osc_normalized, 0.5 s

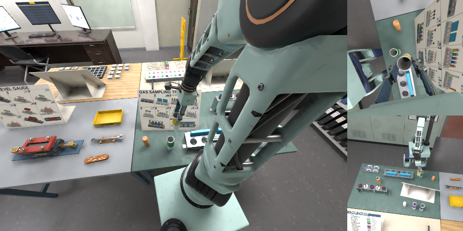R 350 -9 271, 2 22 -98, 99 -10 0, 43. Base. Head -16 52. Camera -8 114 753, 59 -17 -79, -28 -96 0

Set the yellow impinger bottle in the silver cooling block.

[-0.409, -0.497, -0.231, 0.003, 0.000, 0.128, 0.60, 0.000, 0.000, 0.000, 0.000, 0.000]
